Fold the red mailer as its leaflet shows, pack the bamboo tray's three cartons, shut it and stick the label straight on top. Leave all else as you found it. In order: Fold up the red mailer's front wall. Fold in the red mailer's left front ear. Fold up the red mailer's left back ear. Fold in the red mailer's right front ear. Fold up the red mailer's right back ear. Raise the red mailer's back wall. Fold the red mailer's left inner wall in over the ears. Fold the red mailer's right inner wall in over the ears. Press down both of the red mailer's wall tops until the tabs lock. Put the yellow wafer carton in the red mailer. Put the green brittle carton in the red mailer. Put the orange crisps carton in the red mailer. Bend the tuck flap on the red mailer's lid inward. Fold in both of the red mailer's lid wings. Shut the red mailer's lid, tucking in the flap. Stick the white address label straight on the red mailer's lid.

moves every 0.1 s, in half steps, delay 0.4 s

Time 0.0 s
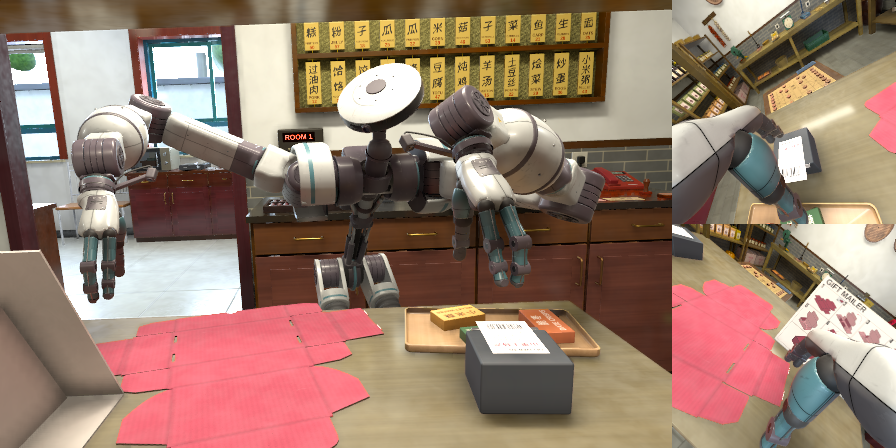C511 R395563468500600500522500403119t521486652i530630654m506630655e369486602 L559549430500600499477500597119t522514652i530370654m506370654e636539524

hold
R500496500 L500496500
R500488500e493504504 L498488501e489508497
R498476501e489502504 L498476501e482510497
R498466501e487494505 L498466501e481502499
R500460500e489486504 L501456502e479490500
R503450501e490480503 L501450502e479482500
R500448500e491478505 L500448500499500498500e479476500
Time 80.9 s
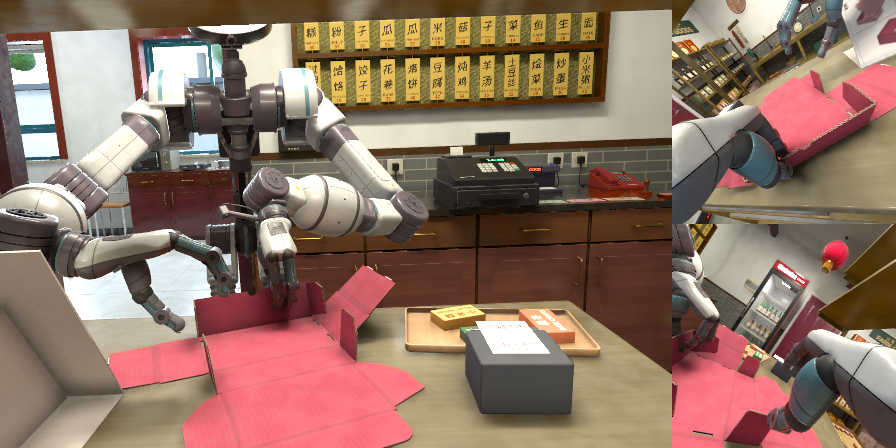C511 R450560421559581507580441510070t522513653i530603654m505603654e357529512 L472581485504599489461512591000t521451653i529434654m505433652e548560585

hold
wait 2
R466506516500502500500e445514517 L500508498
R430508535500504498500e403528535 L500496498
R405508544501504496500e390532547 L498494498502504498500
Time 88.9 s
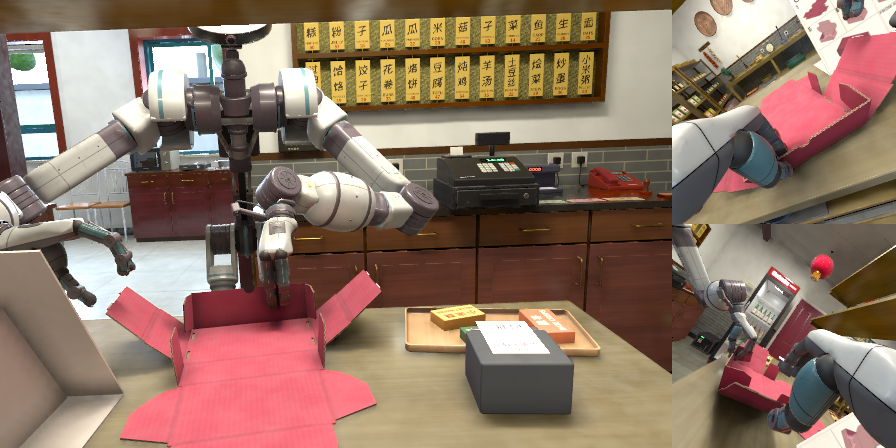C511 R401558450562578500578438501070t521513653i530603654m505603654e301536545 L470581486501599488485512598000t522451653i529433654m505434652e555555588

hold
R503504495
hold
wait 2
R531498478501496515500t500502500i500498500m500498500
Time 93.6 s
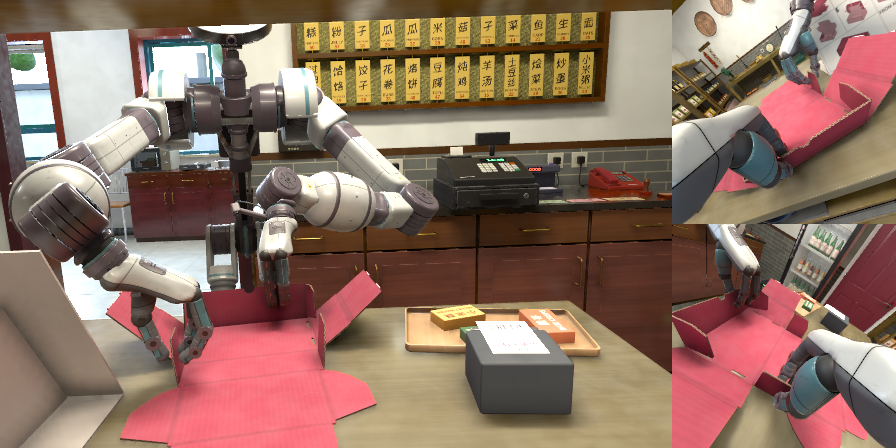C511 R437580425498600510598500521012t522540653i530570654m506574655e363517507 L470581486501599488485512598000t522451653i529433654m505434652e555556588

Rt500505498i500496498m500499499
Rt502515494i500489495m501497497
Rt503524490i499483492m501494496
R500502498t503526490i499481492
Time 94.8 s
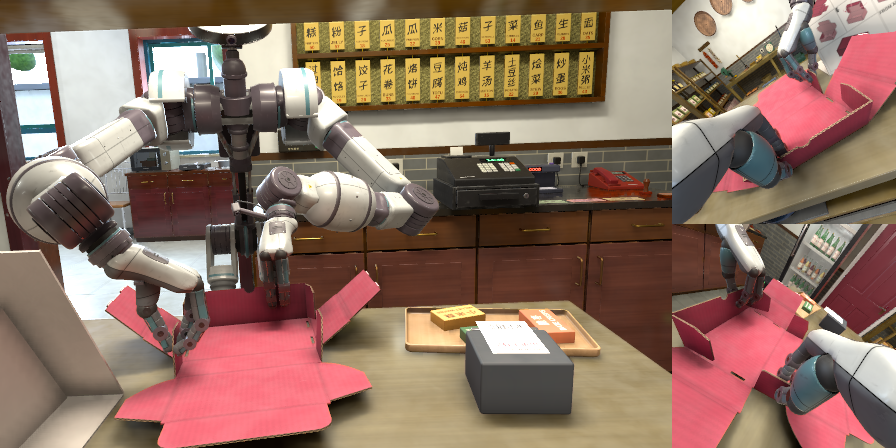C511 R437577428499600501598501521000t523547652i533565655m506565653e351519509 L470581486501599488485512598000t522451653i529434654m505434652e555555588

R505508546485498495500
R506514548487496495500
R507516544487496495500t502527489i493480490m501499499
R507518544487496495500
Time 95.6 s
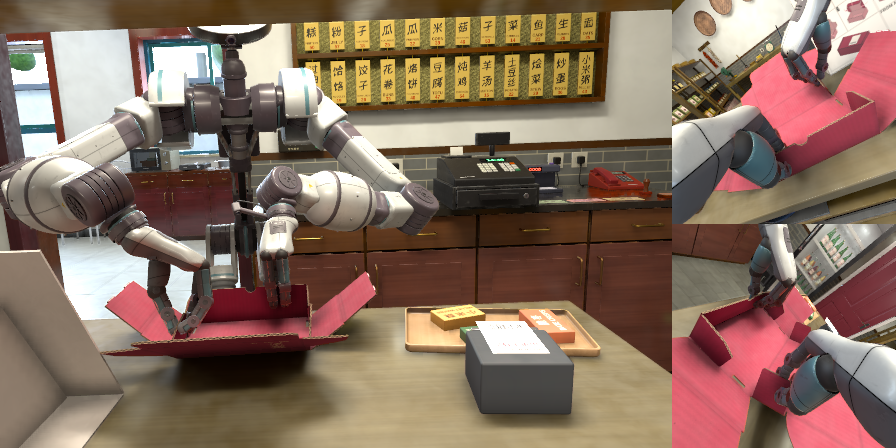C511 R436576441504596474598501520000t522545653i535565655m506562652e326524520 L470581486501599489485511598000t520450652i529434654m505431653e555555588

hold
hold
R502526521 L499526496
R497526536e482502510 L499526494
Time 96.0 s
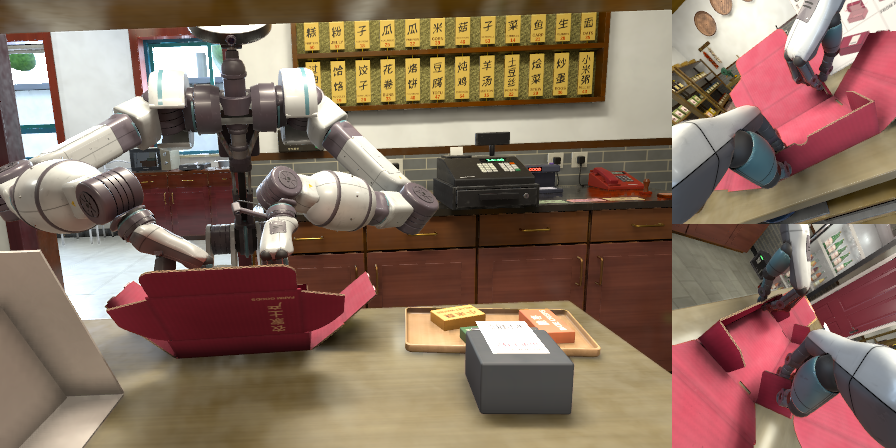C511 R436576447507592462598501519000t518545652i534566655m507562651e319526525 L470581486501599488485512598000t520450652i529433654m505431653e555555588

R496526538
R496520530
R500518520
R503516515 L499526496
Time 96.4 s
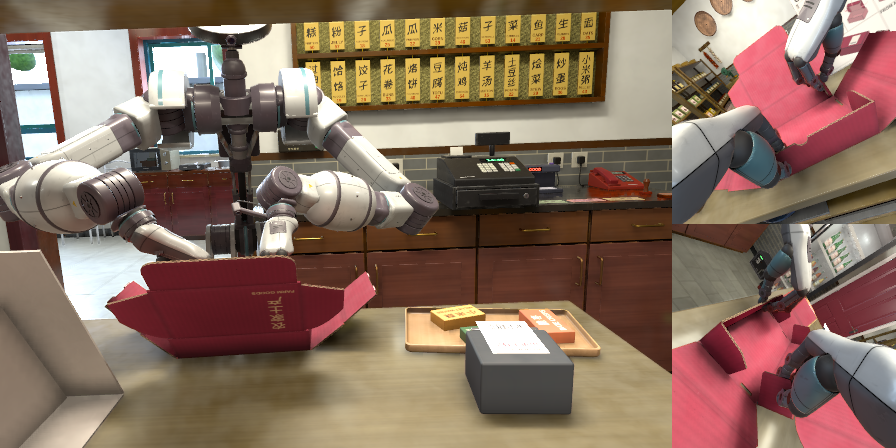C511 R436576448507592463598501519000t518544652i534566655m507562651e318526526 L470581486501599488485512598000t520450652i529433654m505431653e555555588

hold
hold
hold
L499516496
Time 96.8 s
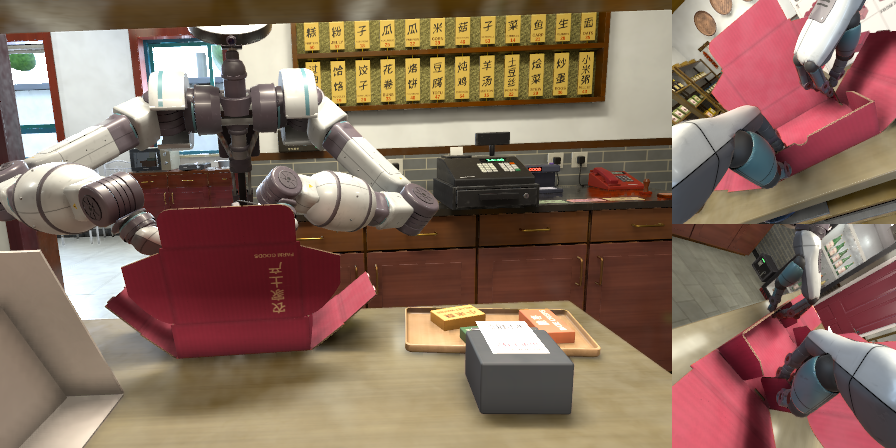C511 R434578453507593463598500520000t519545652i535566655m507561651e313526528 L470581486501599489485512598000t520450652i529434654m505431653e555556587

R507510504 L499506496
R508510502504496501500 L500504492502498500500
R511510498504494501500 L498506489500494500500
R514512491504490501500 L498506487500488500500
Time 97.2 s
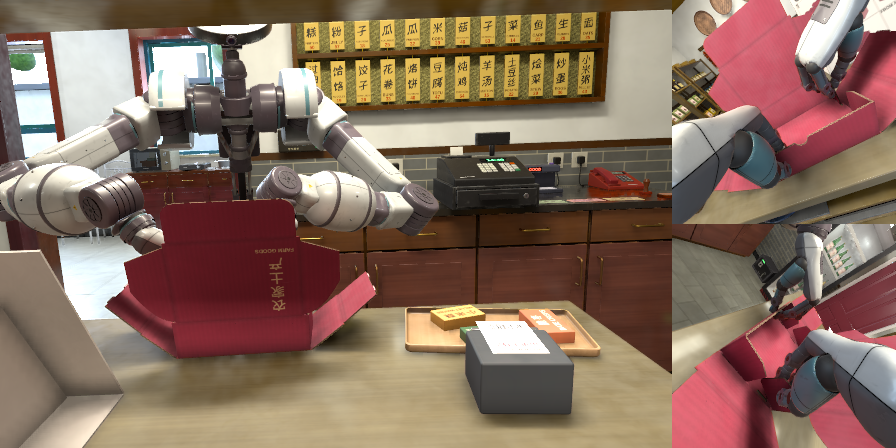C511 R433579454507593464598500520000t519545652i535566655m507561651e313526529 L470581486501599489485512598000t520450652i529434654m505431653e555555587

R518512483504486501500 L497506485500486500500
R521512478502484500500 L497506485500488500500
R523510476504482501500 L497508487500490500500
R519510486t504527490m500499500 L498516491
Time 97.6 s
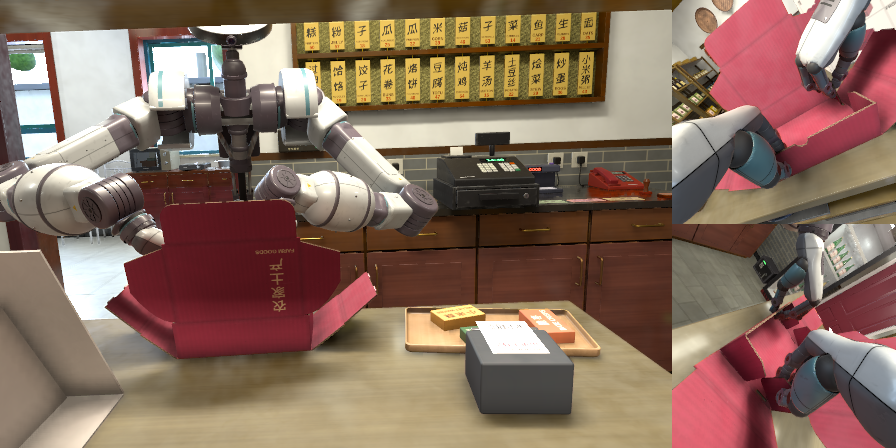C511 R434579453508593464598500522000t519545652i535566655m507561651e313526528 L470581485502599489482511598000t520450652i529434654m505431654e554556586

L499526494
R507512504502496500500 L499526496
L499526496
hold
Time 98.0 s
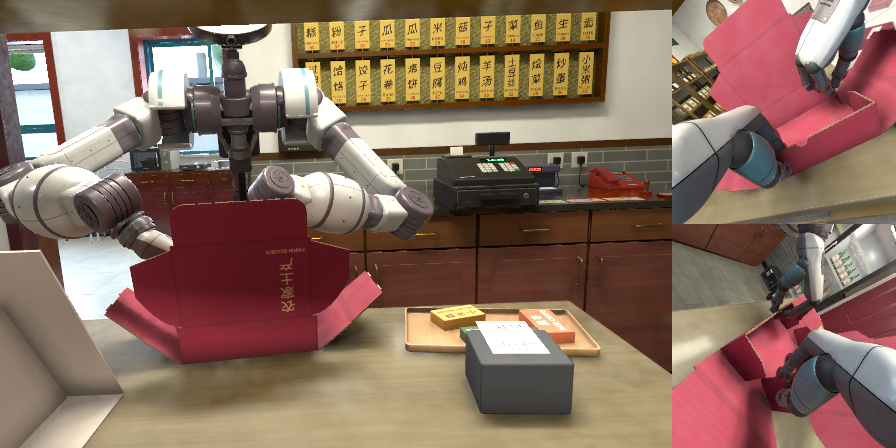C511 R437579448511593465595500531000t520545652i535566655m507561651e319527525 L470581483503599490474511596000t520450652i529434654m505431654e551557584

hold
L499522496t502487496i500508497m501504499
L499516496t499500500i500501500m500501500
L499508496t500501500i500499500m500499500
L500492498e505492495
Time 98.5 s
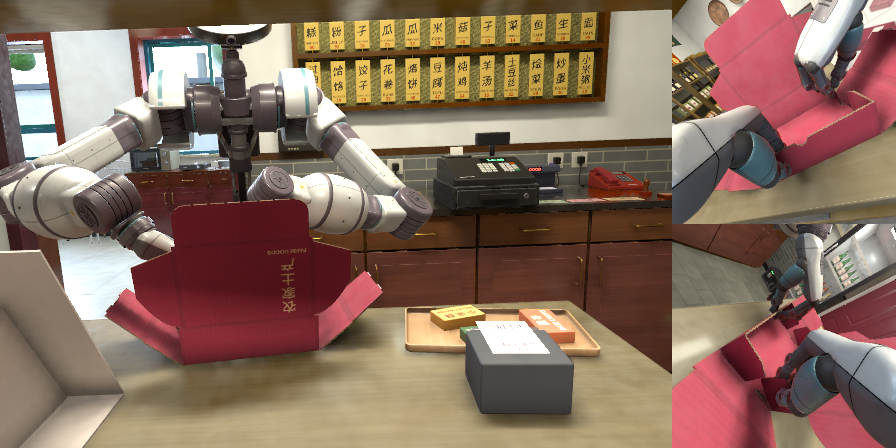C511 R437579448512593465595500531000t519545652i535566655m507561651e320527524 L470581483503599489474512596000t520450652i529434654m505431653e550558584

L500458502t502500500i500499500m500498500e507482485
Rm500496498 L499428506500500502500i500498500m500498500e504476478
L498418508t501504499i500495500m500495500e503474474
L500426508t501510499i500491500m500491500
R502510502 L511456504501502504500t501513500i501488501m500489501
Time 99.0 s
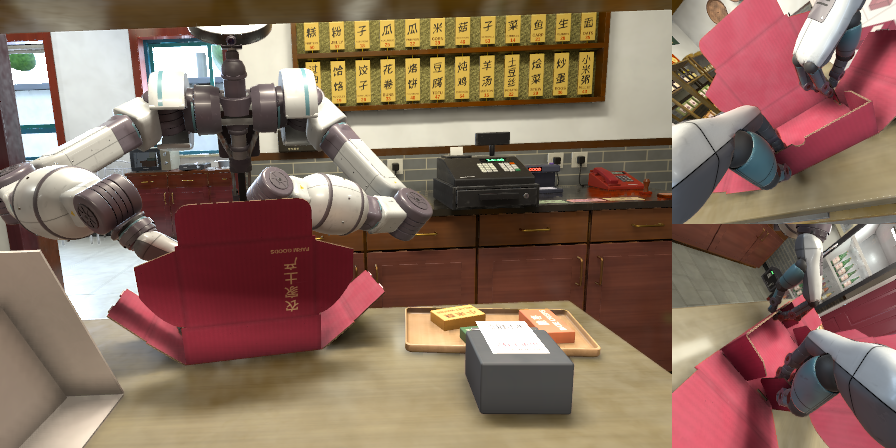C511 R437579448512593465595500531000t519545652i535566655m507562651e320527524 L470581483503599490474511596001t518453653i529433654m505431654e550558584

L526484501498504510500t501513501i501487501m500488501
Rt505525491i494483492m500494497 L552500505494508519500t501512501i501487501m500488501
L572502507492510527500t500512501i500488500m500488500
L586504508490512531500t500512500i500488500m500488500e587476614
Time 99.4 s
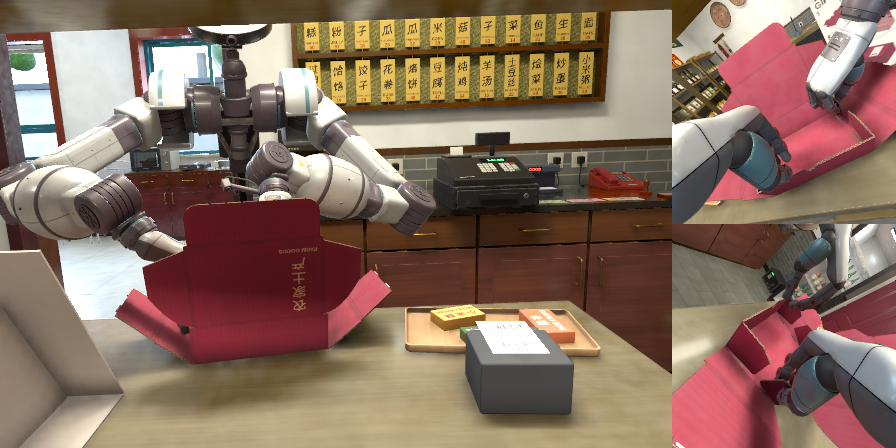C511 R438579448512593465595500532000t518546652i535565655m507564652e321527524 L470565485503599489474511596009t520456652i529428654m505425654e551553579

L590504508489514534500t500512500i500488500m501488500
L594504509488514536500t500512500i500488500m501489500
L596504508488514538500t500512500i500489500m500489500
L596506508488514538500t500512500i500489500m500489500
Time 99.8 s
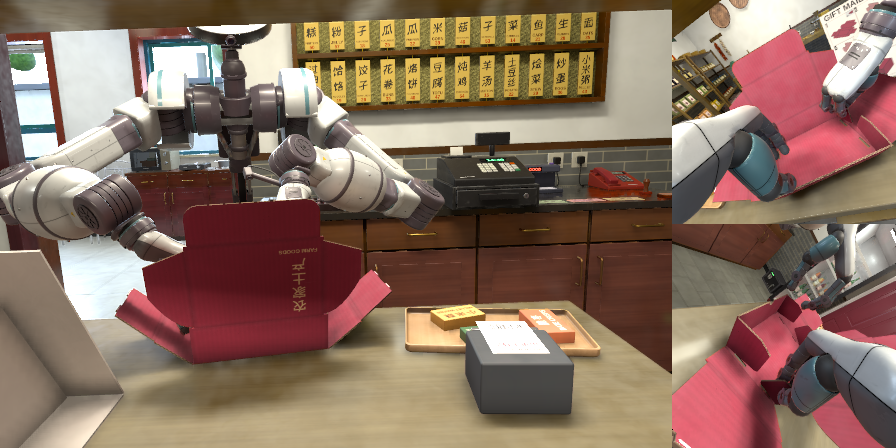C511 R438579448512593466595500532000t517547652i531565655m506564652e321527524 L477563485493599487477511597036t521470653i530414655m505412655e561551590

L594506507488514538500t500512500i500489500m500489500
L589504506488512536500t500512500i500489500m500489500
Rm500493496 L585504503489510532500t500511500i500489500m500489500
L581504502490510531500t500511500i500489500m500488500e515480548
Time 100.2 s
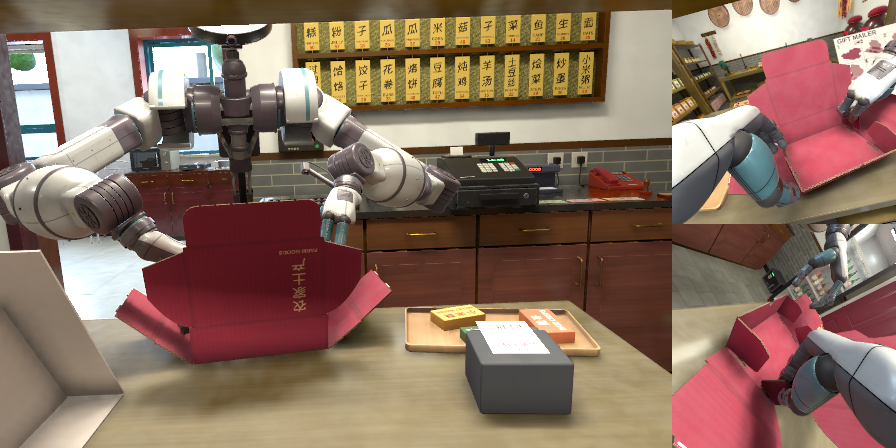C511 R438579448512593466595500532000t516547652i528565655m506564652e321527524 L496563487465592481485514598069t521486653i530397655m506396655e578543615

L577508504490510529500t500511499m500488500e492524541
L563508503493508525500t501509498i500491498e477546530
L543504501494506519500m500495500
L522516501
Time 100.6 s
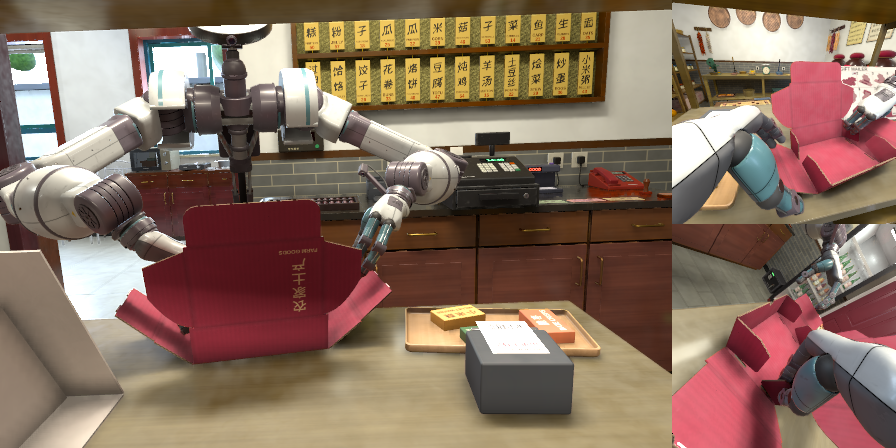C511 R438579448512593466595500532000t516547652i528565655m506564652e321527524 L513563489442579479490519598098t521501653i530383655m506382655e587531631

L508542502499502504500
L500556498t500501500
L496566497
L486556497
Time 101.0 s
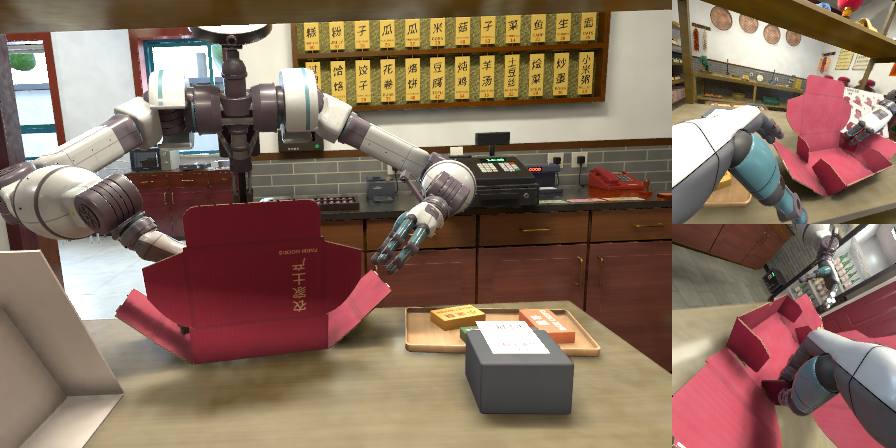C511 R438579448512593466595500532000t516547652i528565655m505564652e321527524 L526563489428566478492524597119t522512652i530372654m506371655e584537638

L468540496
Rt506524491 L455510493502498498500e503496486
L451480492503498495500
L449458491504498491500i499502501m501500499
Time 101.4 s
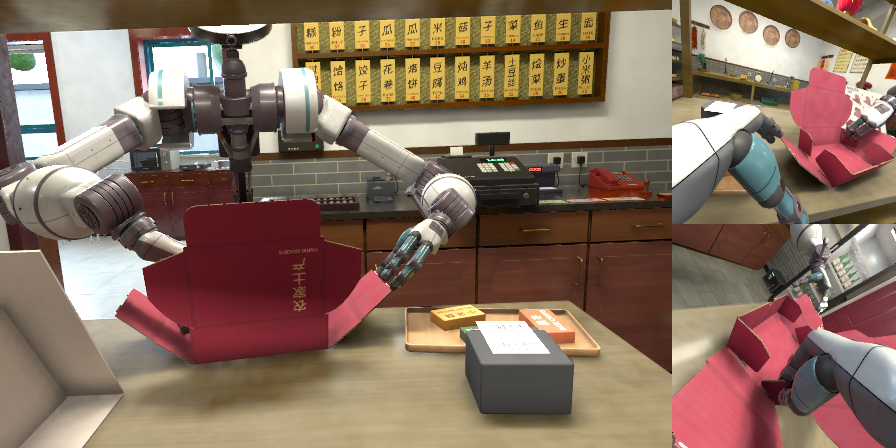C511 R438579448512593466595500532000t516547652i528565655m505564652e321527524 L527573489427565478493524597119t522514652i530370653m506370655e580544639

L449448491504494491500
L446454493502492490500
L442466492498492489500m502498500
L437476489494490489500i499503501
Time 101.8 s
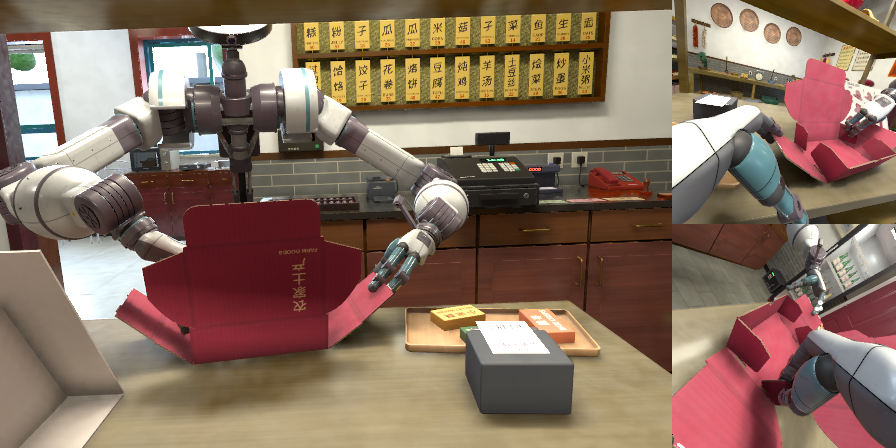C511 R438579448512593466595500532000t516547652i528565655m505564652e321527524 L519576488428566478492523597119t522514652i531369653m505370655e580544637

L431484488493486486500i498503501m503497500
L443492490494488489500m503496500
L469496494495494495500m503495499
Rt505524491i501484493m501492496 Li497504501m504493499
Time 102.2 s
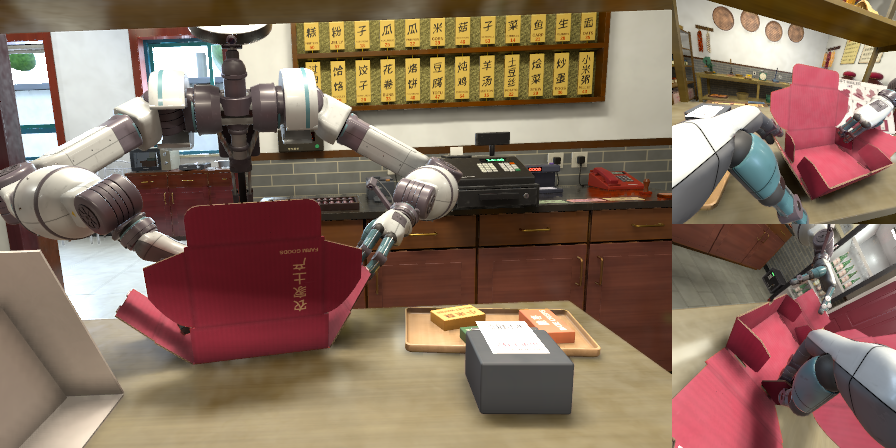C511 R438579448512593466595500532000t516547652i528564655m505564652e321527524 L508566487434571475489523597119t522514652i531369653m504372654e582540632

Li497504501
Lm505491499
Ri498487494 Li497503501m505491499
Lm505491499
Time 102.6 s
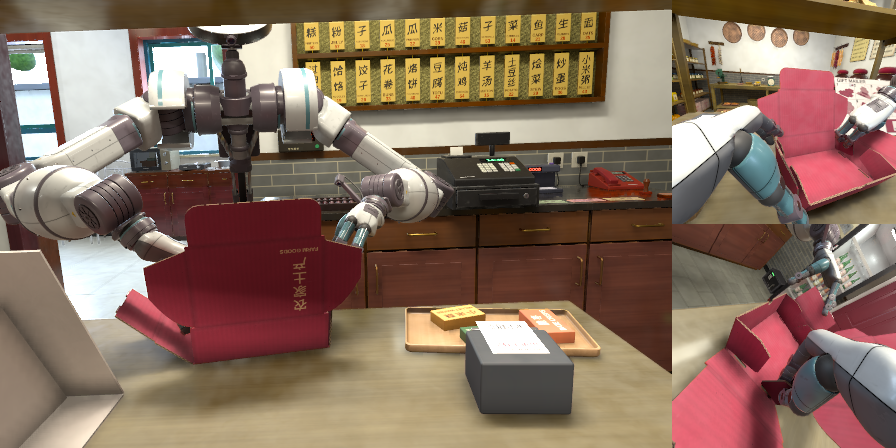C511 R438579448512593466595500532000t515547652i528564654m505564652e321527524 L498564485442575468483527595119t522514652i531369653m504374655e575551629

Li496504501m506491499
Ri499485494 L498502500i496505501m506490498
L489502502499496496500i496505501
L477504503498490487500m506490498
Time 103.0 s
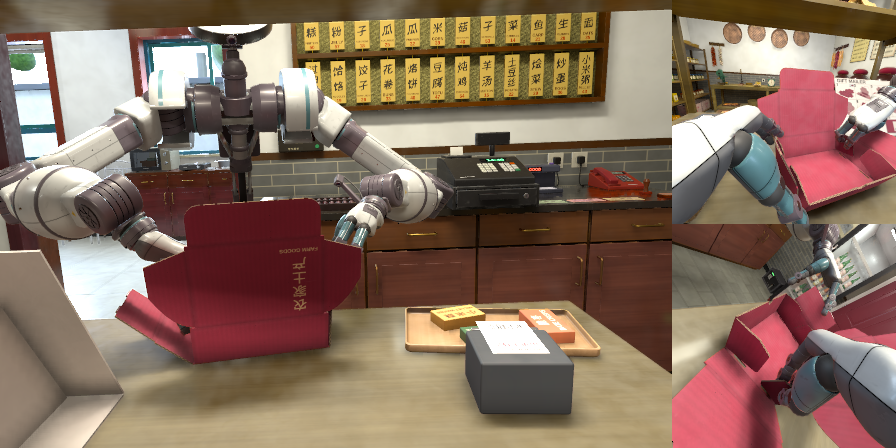C511 R438579448512593466595500532000t516547652i531564655m505564652e321527524 L498564485442575467482528594119t522514652i531370653m504372655e575551629

R500510502i500484493m502492495 L469504502495488483500m506491498
R500512502 L469504500493488482500i497506501
R499518506 L471506500491488484500i496507502
R500522508m500490495 L474510499489488483500i496510502m506492498
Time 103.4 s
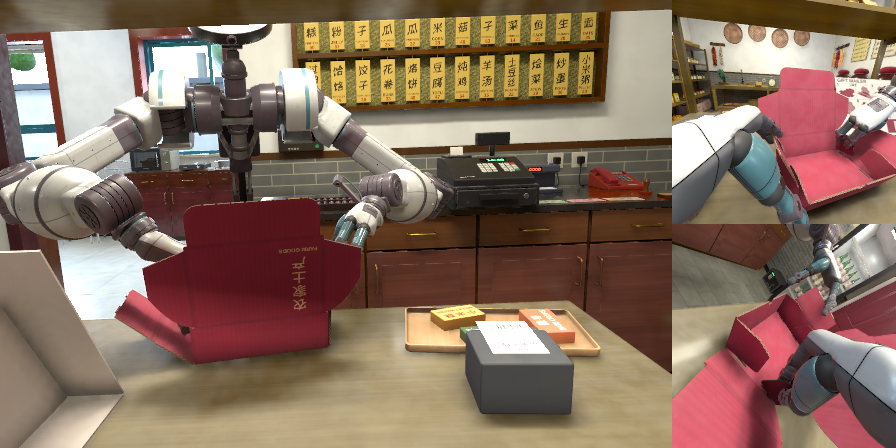C511 R438579448512593466595500532000t516547652i529565655m505564652e321527524 L498564485443575467482528594119t522514652i530370653m505371655e574552629

R500528512 L474514497485488485500i496512503
R497534514 L474516497485490485500i497512503
R498532512 L480514498490494490500m507493499
Rt509525491i500482492m501496500 L486508497495500497500i497508502
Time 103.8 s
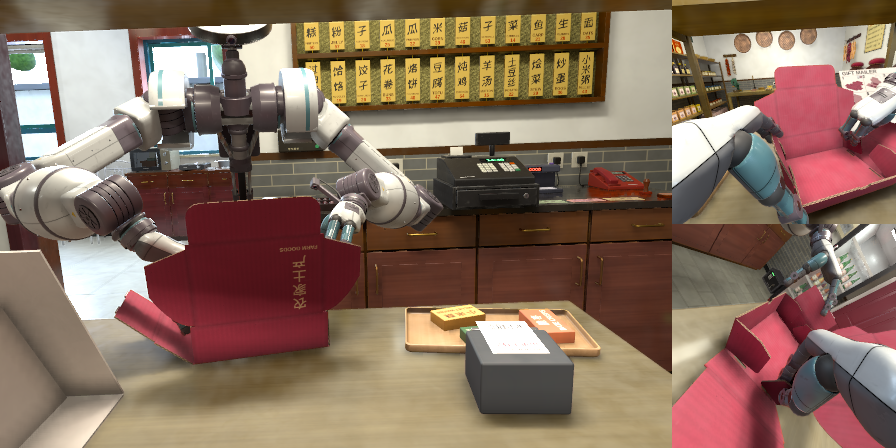C511 R438580449512593466595500532000t516547652i529565655m507564651e320527524 L493565485457581459476533591119t522514652i530371653m505369654e565562628

R500520500 Li497508502m509496500
Lm509497500
Rm501495497 L495506497i497509502m510497500
Li497508501
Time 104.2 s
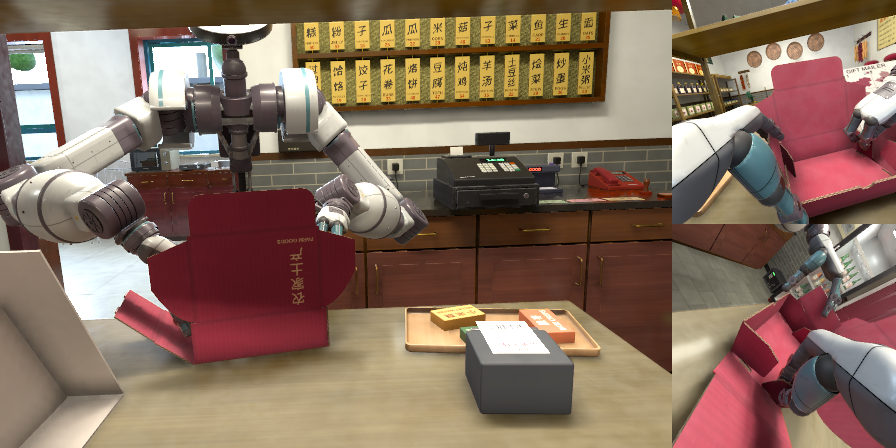C511 R438582451512593465595500532000t515547652i529565655m505563651e319528526 L489567485470581449471543586119t522514652i530377655m504367653e554572629

Li497507501m510497500
Lt500494501i497506501m508499500
L491506494498504500500t500491501i499496499m504505500
L489506492496502497500t500489501i500494499m502509500
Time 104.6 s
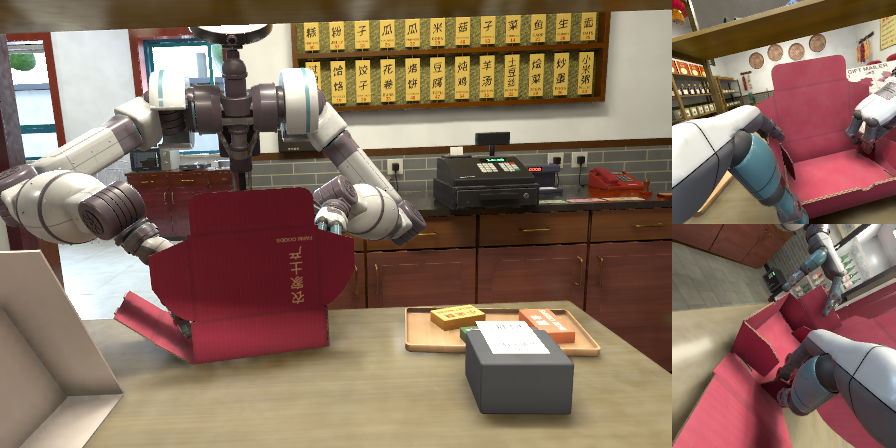C511 R438582451512593465595500532000t518547652i534564655m506564653e319528526 L489567484470580448471544585119t522514652i530379656m504368654e553573629

L486506489497502495500t500498501m502512501
L488506487497502495500m503514501
L488506487497500495500i499498499m503514501
L488508487497500495500i499497499m504513501
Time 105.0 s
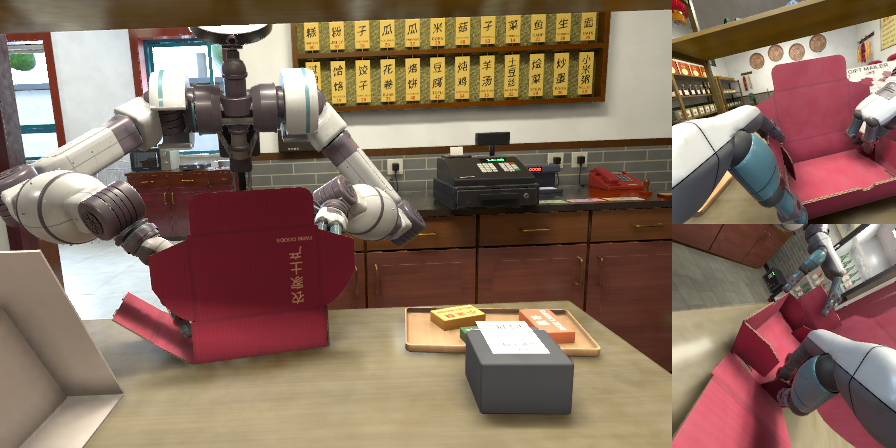C511 R438582451512593465595500532000t518547652i534564655m506564652e319529526 L489567484471580448470544585115t522510653i530380656m504368654e553574629

L488508487497500495500m504513501
L488508487496500497500t500499500m505513501
L486508489496500497500t500497501i498497499m505501501
L484508489497500495500t501486503i498505501m505504501
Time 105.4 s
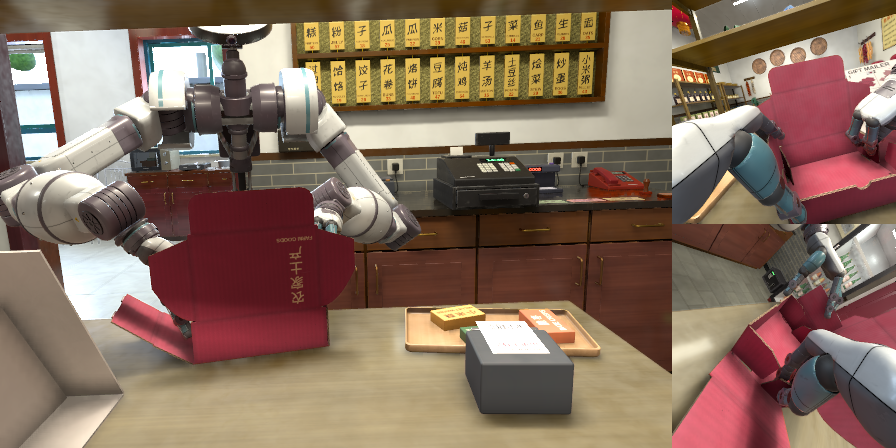C511 R438582451512593465595500532000t518547652i534564655m506564652e319529526 L488566482476579444470548582113t521509653i531376655m502374654e549577628

L480508490499502494500t501474504i498513503m505508501
L477506491502504492500t501469503i498517503m505511500
L473506492504508491500t502478502i498511502m506510501
L471508492508510491500t502488501i497505501m506507501
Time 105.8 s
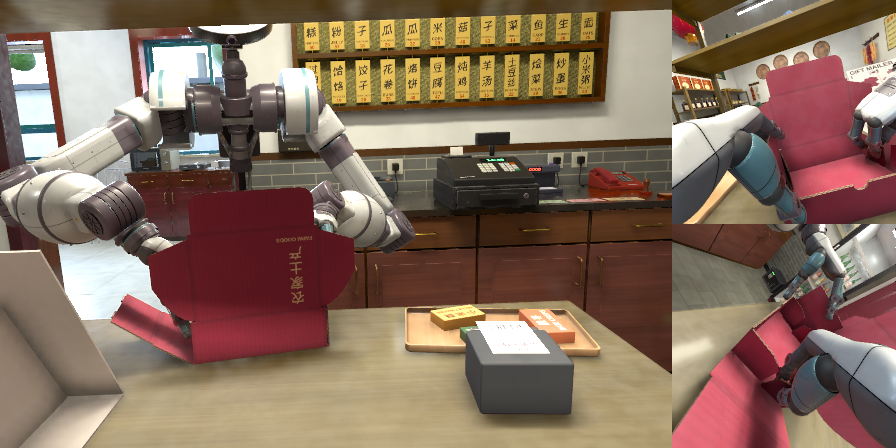C511 R438582451512593465595500532000t518547652i534564655m506564652e319529526 L487566481480578441470552580112t521509653i532376655m501378654e544580627

L475510491512512490500t503495501i497498500m507506501
L478514487517516489500t504501500i497495499m508505501
L480518486522520490500t503507499i497493498m509504501
Rm500497499 L483522484528524492500t502509498m510504501
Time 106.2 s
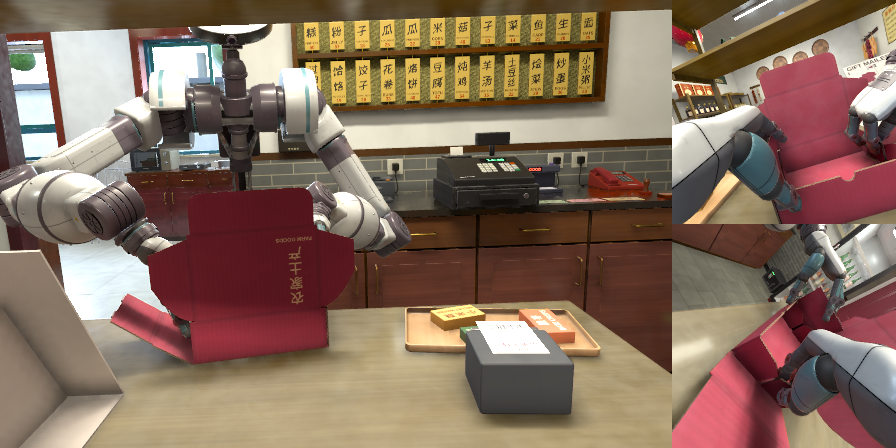C511 R437582451512593465595500532000t518546652i534564655m506564652e319528526 L484567480486580441473554580093t518495656i533386658m498378654e541581624

L487524485530524492500t501506499m510507502e547448438
L490526488533524490500t500501500i496497499e543448441
L492530490533524490500t500498500i496498499m512512503
L494532491532524492500t500497501i495499500
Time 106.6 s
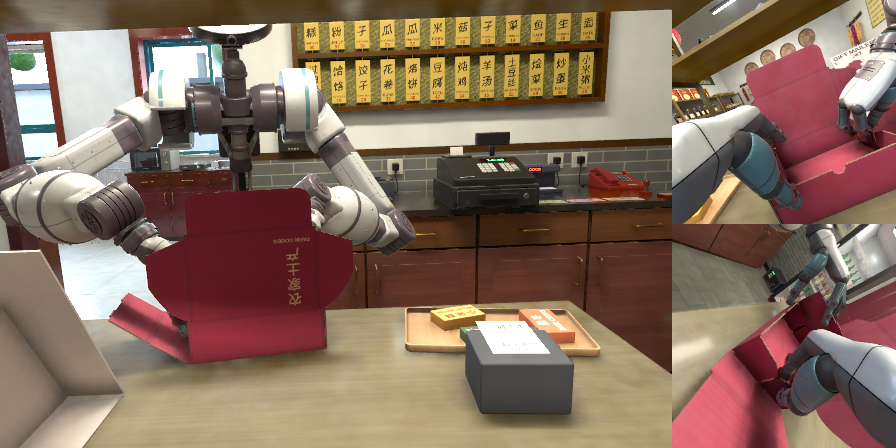C511 R437582451512593465595500532000t519546652i534564655m506563652e319528526 L481568478491586451481547586096t521495656i533382657m495373653e544577615

L496538491532524494500t500496501
L502540492534524495500t500496501i494499500m514513504
L507542493534522495500t500496500i492501500m514513504
L513532497531518496500t500496500i493504501m510513503
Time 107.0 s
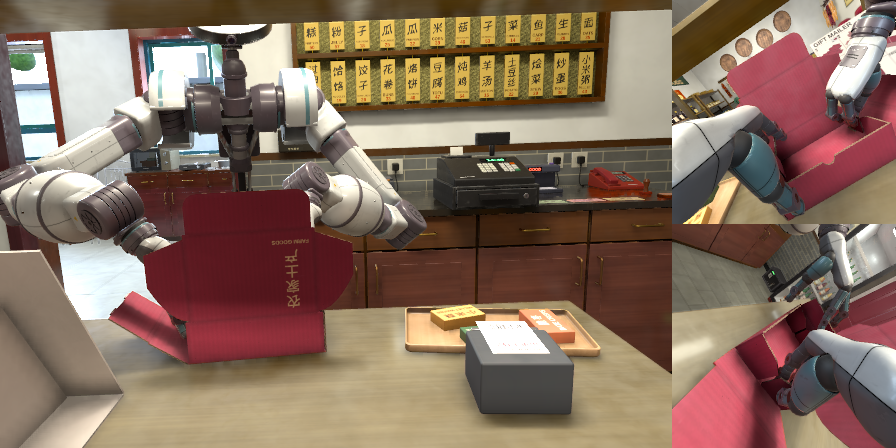C511 R437582451512593465595500531000t519546652i534565655m506563652e319528526 L480568478496593463492536593105t521500655i535381657m493369651e550569604

L514522501527514495500t500497500i497503500
L512520502524510495500t500496500i499502500m501508501
L512518500520508494500t500495500i499503500
L512518500518506493500t500494500i500503500m500507500
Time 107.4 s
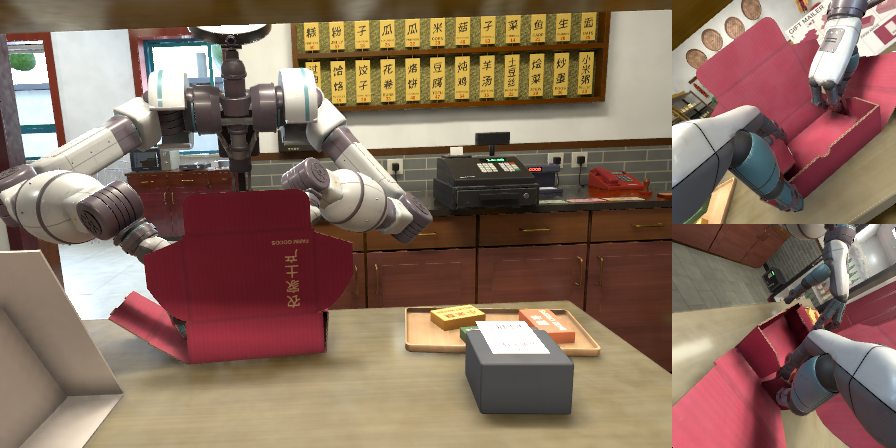C511 R437582451512593465595500531000t519546652i534565655m506563652e319528526 L480573477502598480508520598097t522495656i532380657m503375653e553563596

L510514500513504495500t500494500i500504500m500507500
Lt500494499i500504500m499507500
Lt500494499i500505500m499507500
R500502498500500500500 L500502498500500500500t500493499i500506500m499507500
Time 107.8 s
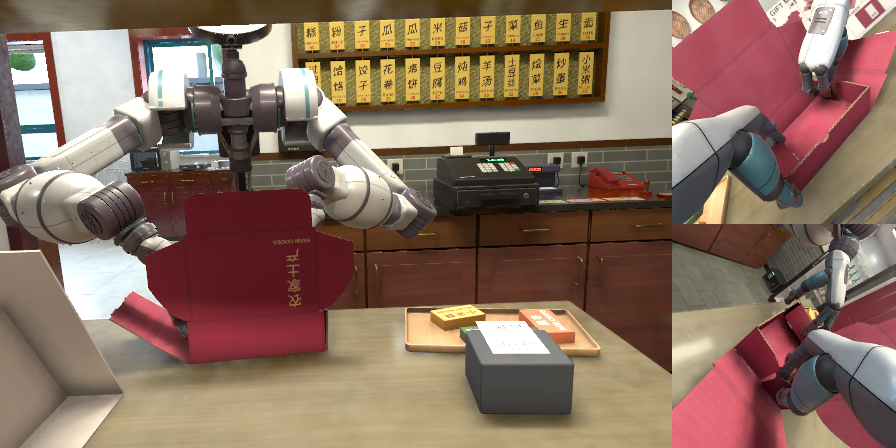C511 R437582451512593465595500532000t519546652i534565655m506563652e319528526 L482576478505600492515507599089t522491656i529384657m506380654e555559592

Lt500492499i500508499m500509500
Rm500496498 Lt501489498i500508499m500510500
Lt501487497i500508498m500510499
Lt501482496i500512498m500514499
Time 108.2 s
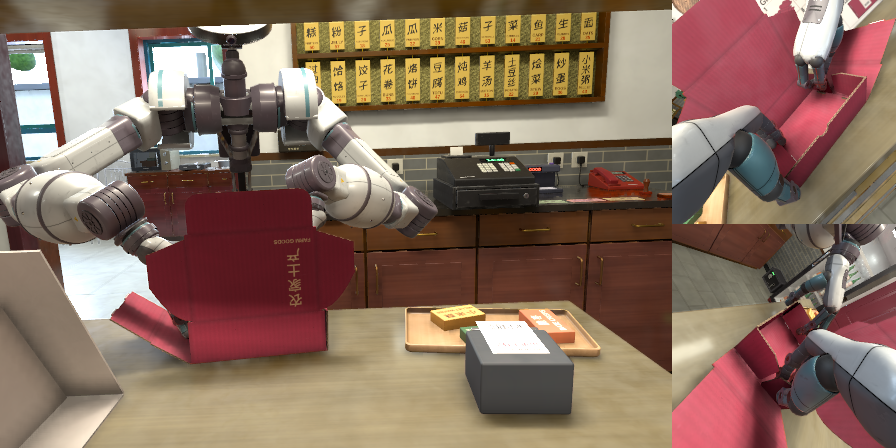C511 R437582451512593465595500532000t519546652i534565655m506563652e319528526 L484578479508600499518500598075t522483655i529390657m506386654e555557590

Lt501481495i500515497m500517498
Lt501487497i500510498m499515499
Lt500494499m499510500
Lt500500501i501499501m499506501
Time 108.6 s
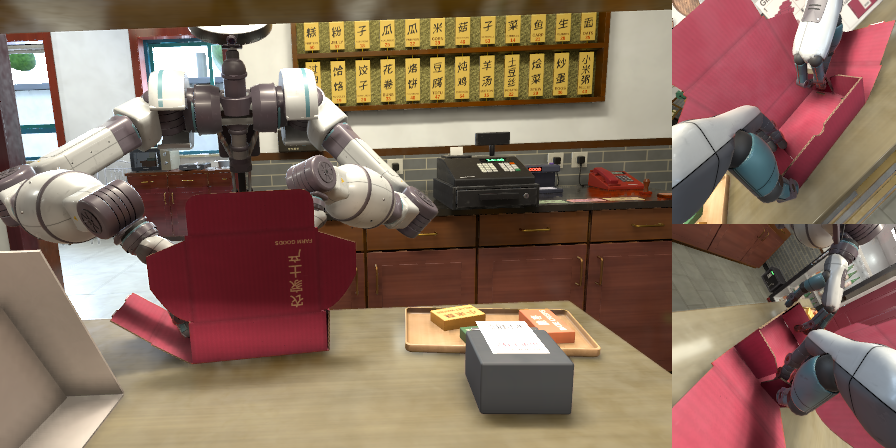C511 R437582451512593465595499531000t519547652i534565655m506564652e319528526 L484578479508600498519500598058t522476654i529400656m507394654e555557590

R502512502502498502500 Lt500502501i501498501
R499516504 L502504498502498500500t500502501
R499520506504496503500 L502506500m500503500
R499522506 L502506500504498501500t500502501
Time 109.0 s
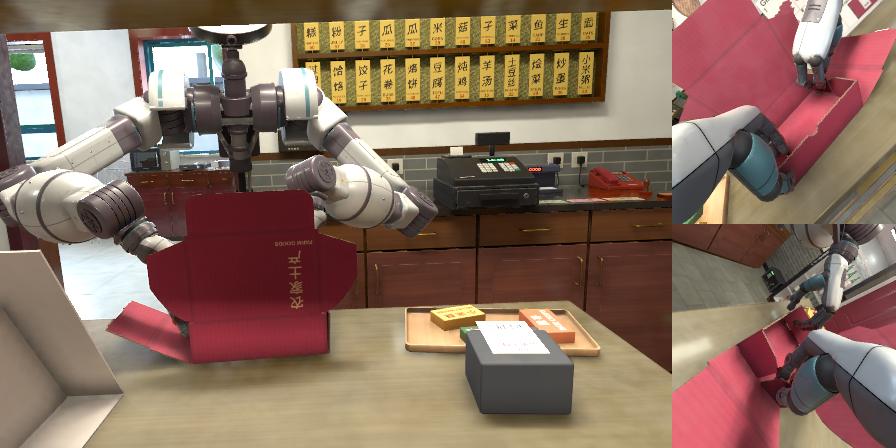C511 R437582451512593465595499531000t519547652i534565655m506564652e319528526 L484578479508600498519500598033t522465651i529413653m506410653e555557590

R499522506 Lt500518502i500485501m500485501
Lt500501500i500499500m500502500
L500504498500500498500t500512501i500491501m500495501
R501520504 Lt500499500i500505500m500502500
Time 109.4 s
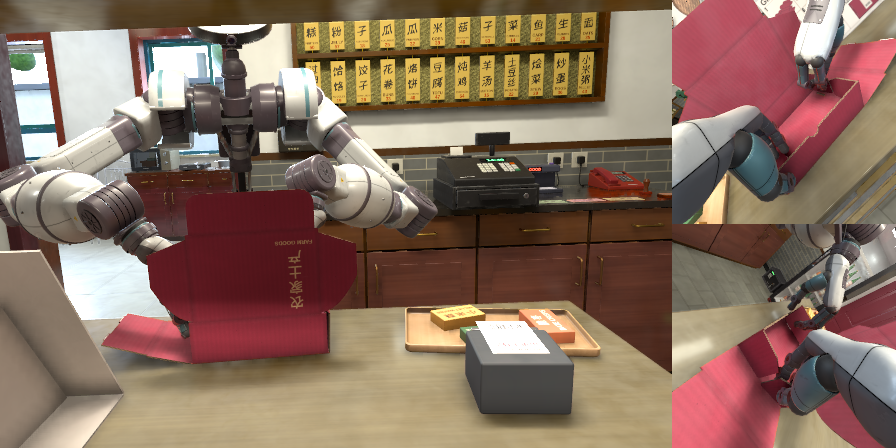C511 R437582451512593465595500531000t519547652i534565655m506564652e319528526 L483577479508600499518500598035t522468652i530411654m506412654e554557590

Lt500505500i500498500m500495499
Lt500505499i500497499m500491499
Lt500509499i500492499m499486499
Lt500511500i500490500m499483500
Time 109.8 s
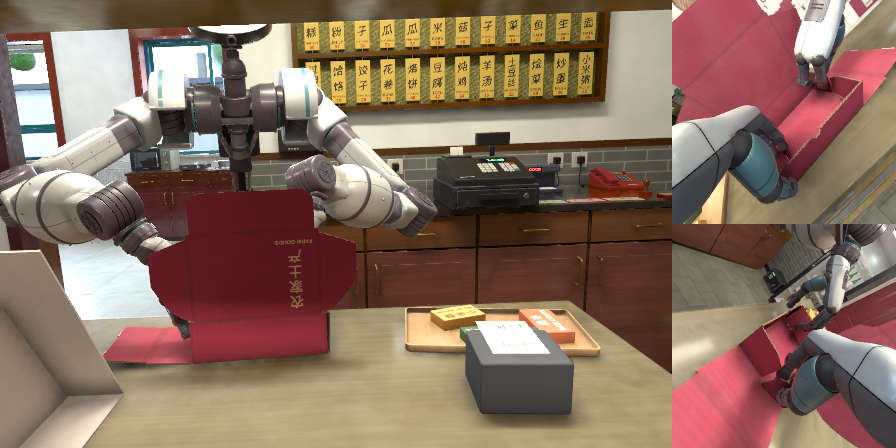C511 R437582451512593465595500532000t518547652i534564655m506564652e319528526 L483578479508600500518499598048t522476654i530406655m506408655e554557589

Lt500511500i500489500m499481499
Lt500508500m500484499
Lt500505500i500495500
Lm500496500
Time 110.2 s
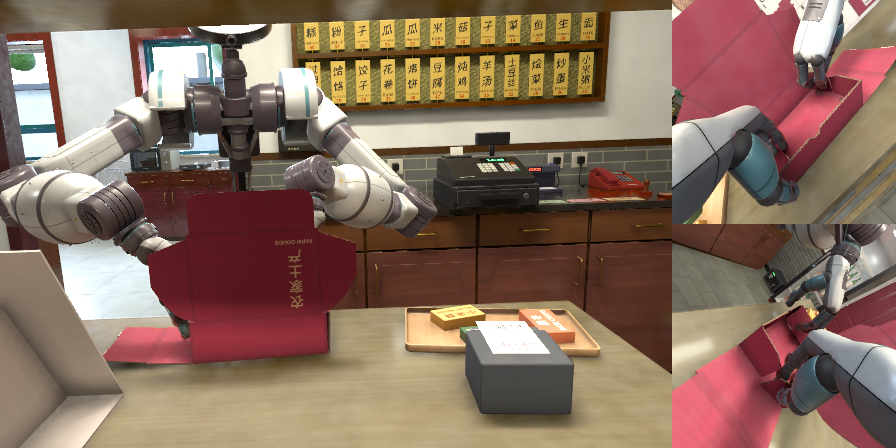C511 R437582451512593465595500532000t518547652i534564655m506564652e319529526 L483578479508600500518498598058t521481653i530403655m506403654e554557589

Lm500500501
L504502499500504500500t500503500i500497500m499499501
L512502500502516502500t500507500i500493500m499496501
L518500504505526503500t500507500i500493500
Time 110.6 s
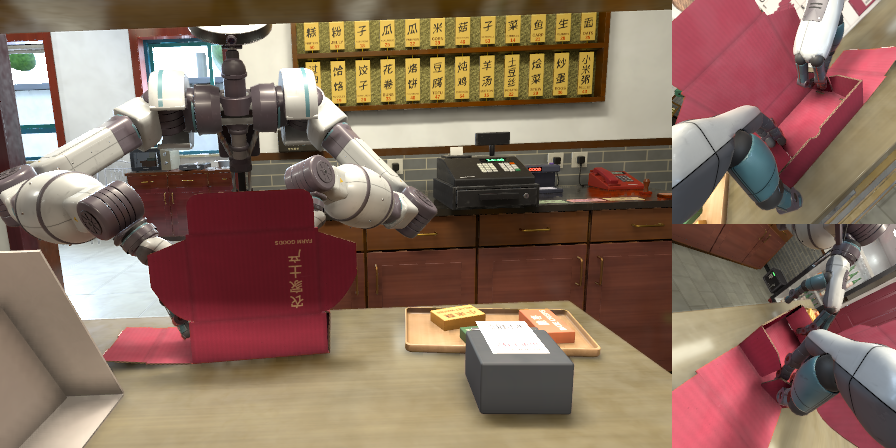C511 R437582451512593465595500532000t519547652i534564655m506564652e319529526 L483578479508600500518499598087t521494653i530390655m506381653e554557589

L518498502507524504500m500497501
L510498500510518502500m500500501
L505496497515508499500
L499492494521502496500m500503501
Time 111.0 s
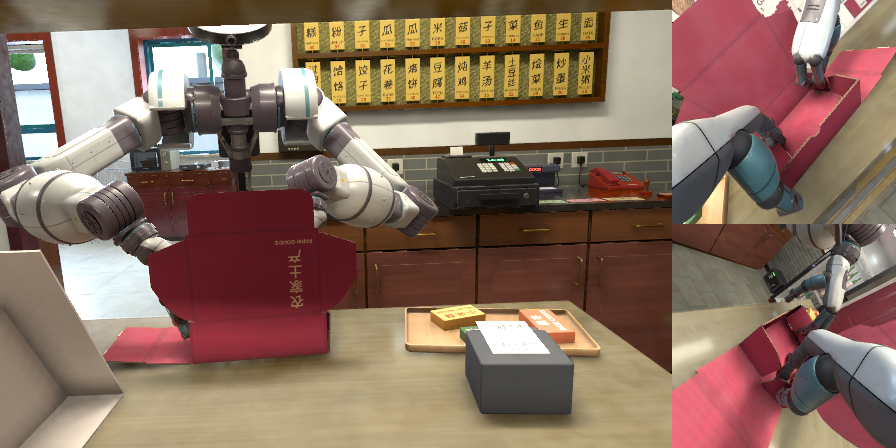C511 R437582451512593465595500532000t518547652i534564655m506564652e319529526 L484578479508600500523499597094t521497653i530387655m506379654e556557590

L498488491526498495500m500505501
L500488492528498493500m500505500
L499490494526498493500m500506500
L499490494524500493500
